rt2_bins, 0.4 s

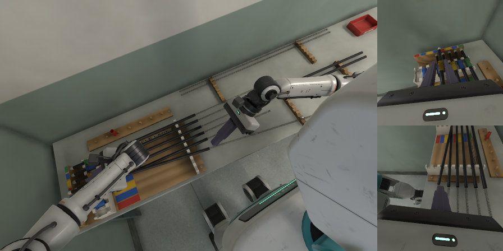R 371 -1 69, -6 71 -70, 97 -11 -20, 0. L 455 448 105, 17 79 -59, 98 -21 0, 26. Base. Camera 201 147 775, 37 -13 -92, -50 -86 -8

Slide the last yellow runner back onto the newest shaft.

0 128 128 128 128 128 128 255 128 128 121 129 128 128 203 128 128 128
